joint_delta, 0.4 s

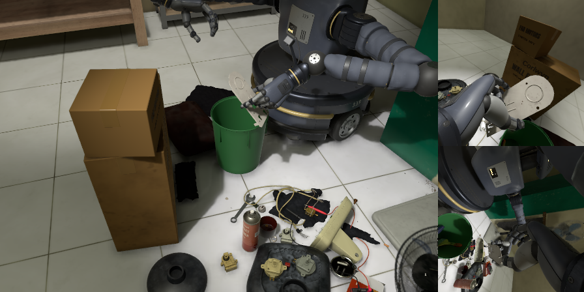R joints 103 2 -74 29 -33 114 55, 552 27 547, -3 64 -77, -96 19 20, 34, tips 15 23 124, 21 72 126, 4 71 125, -12 72 122, -27 74 109. L joints 96 80 -96 137 39 -49 129, 509 215 399, 42 -68 -60, -84 -54 1, 51, tips 15 0 125, 15 -89 125, 6 -45 63, -10 -43 56, -22 -42 51. Torso joints 8. Camera 1091 969 1064, -39 -63 -67, -84 54 -2

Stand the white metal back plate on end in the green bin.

R463458507445552446697500t500500500i500500500r500500500l500500500 L496514501507491531491485t501484500i501514500m500500500r500500500l500500500
